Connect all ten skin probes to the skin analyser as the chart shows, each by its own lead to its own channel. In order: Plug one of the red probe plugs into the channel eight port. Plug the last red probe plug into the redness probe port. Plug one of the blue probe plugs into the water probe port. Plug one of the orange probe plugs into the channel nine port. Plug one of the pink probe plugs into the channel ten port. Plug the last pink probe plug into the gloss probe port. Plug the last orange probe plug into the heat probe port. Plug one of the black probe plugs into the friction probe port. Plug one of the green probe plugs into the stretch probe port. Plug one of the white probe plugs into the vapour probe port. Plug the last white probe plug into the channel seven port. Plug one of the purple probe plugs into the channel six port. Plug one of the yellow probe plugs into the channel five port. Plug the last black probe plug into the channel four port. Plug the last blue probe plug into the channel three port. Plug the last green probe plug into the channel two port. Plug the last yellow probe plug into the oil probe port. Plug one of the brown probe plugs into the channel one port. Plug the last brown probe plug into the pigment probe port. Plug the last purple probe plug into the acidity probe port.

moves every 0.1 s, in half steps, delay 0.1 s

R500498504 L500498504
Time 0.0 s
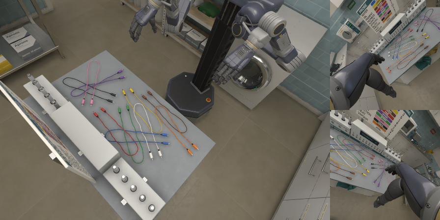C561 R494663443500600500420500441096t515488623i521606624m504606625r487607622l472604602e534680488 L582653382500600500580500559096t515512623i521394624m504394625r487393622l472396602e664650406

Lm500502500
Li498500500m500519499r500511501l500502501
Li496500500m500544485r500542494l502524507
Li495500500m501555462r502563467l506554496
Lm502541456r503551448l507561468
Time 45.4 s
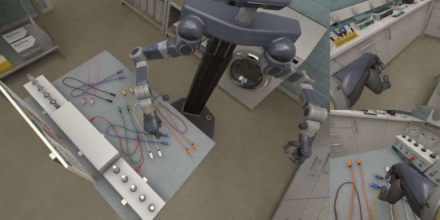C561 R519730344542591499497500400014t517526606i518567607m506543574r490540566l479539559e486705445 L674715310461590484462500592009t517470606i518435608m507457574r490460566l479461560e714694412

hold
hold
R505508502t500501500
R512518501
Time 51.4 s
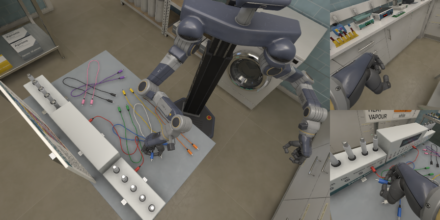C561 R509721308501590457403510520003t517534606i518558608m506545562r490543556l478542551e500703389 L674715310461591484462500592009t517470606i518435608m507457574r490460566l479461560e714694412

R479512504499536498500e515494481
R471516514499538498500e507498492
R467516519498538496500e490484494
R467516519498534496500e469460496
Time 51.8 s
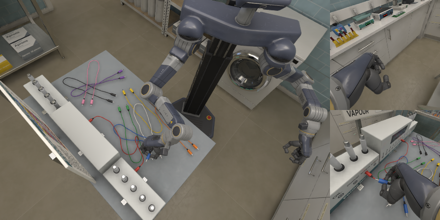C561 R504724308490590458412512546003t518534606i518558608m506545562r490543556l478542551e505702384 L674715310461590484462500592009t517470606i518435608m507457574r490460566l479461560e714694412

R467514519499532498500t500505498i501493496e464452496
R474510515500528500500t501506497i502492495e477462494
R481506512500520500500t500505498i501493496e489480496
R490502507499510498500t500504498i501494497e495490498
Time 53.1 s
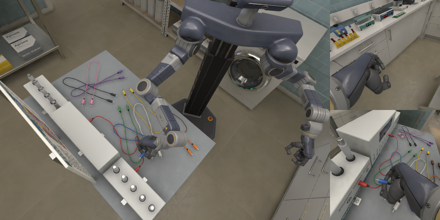C561 R500728309481590460427515567003t518534606i518558608m506545562r490543556l478542551e502693379 L677714307461591483462501592009t517470606i518435608m507457574r490460566l479461560e719694408

B529549500
B531551500
B530550500
B527545500
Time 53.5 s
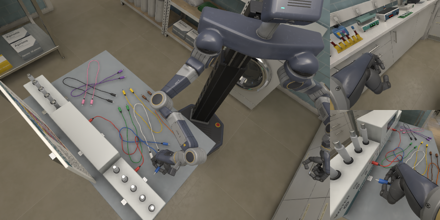C561 R521728289481590460427514567003t517534606i518558608m506545562r490543556l478542551e524693358 L698715287461590484462500592009t517470606i518435608m507457574r490460566l479461560e741694387

R497498504 B522537500
B516527500
B509515500
hold
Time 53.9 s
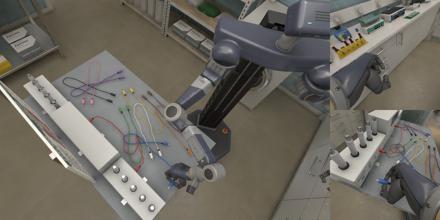C561 R534728278481590461427513567003t517534606i518558608m506545562r490543556l478542551e533693349 L711715275460590484462499592009t517470606i518435608m507457574r490460566l479461560e750694378

hold
hold
hold
hold
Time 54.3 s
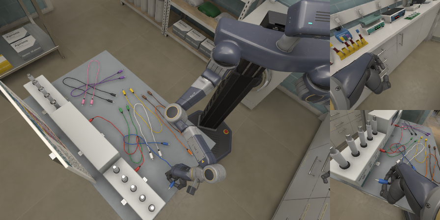C561 R533728278481590460427514567003t517534606i518558608m506545562r490543556l478542551e534693348 L710714276461591484462500592009t517470606i518435608m507457574r490460566l479461560e751694377

hold
hold
hold
hold
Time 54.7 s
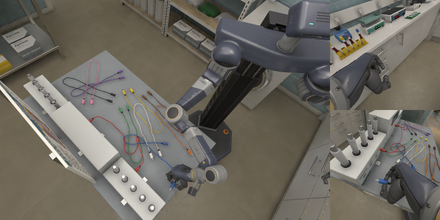C561 R534728277481590460427514567003t517534606i518558608m506545562r490543556l478542551e535693348 L711715275461590484462500592009t517470606i518435608m507457574r490460566l479461560e751694377

hold
hold
hold
hold
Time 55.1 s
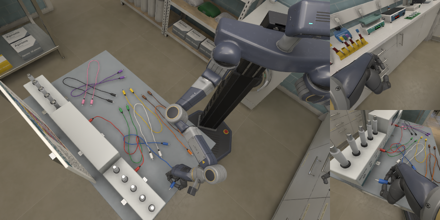C561 R534728277481590460427514567003t517534606i518558608m506545562r490543556l478542551e535693348 L711715275461590484462500592009t517470606i518435608m507457574r490460566l479461560e751694377

hold
hold
R492508497
R483520493
R478530488500502500500
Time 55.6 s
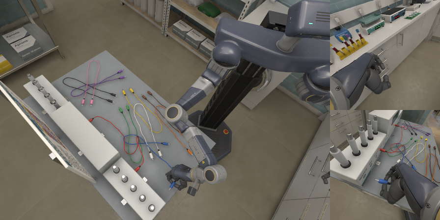C561 R533729277481590460427514567003t517534606i518558608m506545562r490543556l478542551e535693348 L711715275461590484462500592009t517470606i518435608m507457574r490460566l479461560e751694377

R478534487
R487528491
R496518496t502505498i502492496
Rt501504498i501494496
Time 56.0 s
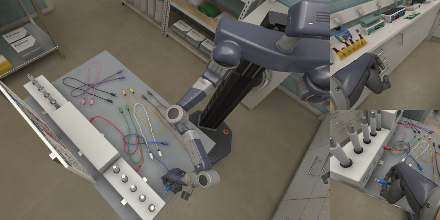C561 R529735274481590461427514567003t517534606i518558608m506545562r490543556l478542551e536694348 L711715275461591484462500592009t517470606i518435608m507457574r490460566l479461560e751694377

R498500501
hold
hold
hold
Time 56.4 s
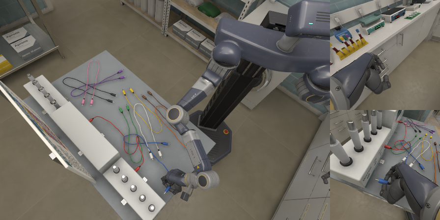C561 R529736274481590461427514567003t518534606i518558607m506545562r490543556l478542551e536695348 L711715275461590484462500592009t517470606i518435608m507457574r490460566l479461560e751694377

hold
hold
hold
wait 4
R493500495496506502500
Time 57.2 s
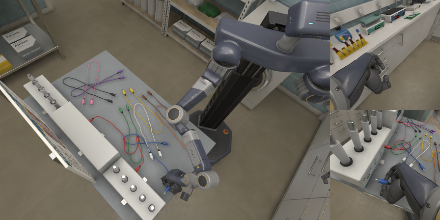C561 R529736274481590460427514567003t518534606i518558607m506545562r490543556l478542551e536695348 L711715275461590484462500592009t517470606i518435608m507457574r490460566l479461560e751694377

R487502487496512504500
R486500485
R487498487498502501500
R487498491
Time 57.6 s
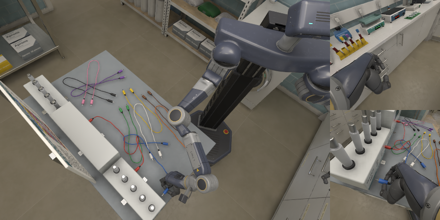C561 R526736271477589460431514571003t518534606i518558607m506545562r490543556l478542551e538693345 L711715275461590484462500592009t517470606i518435608m507457574r490460566l479461560e751694377

R489500492
R492500493500502500500
R495498494500504500500
hold
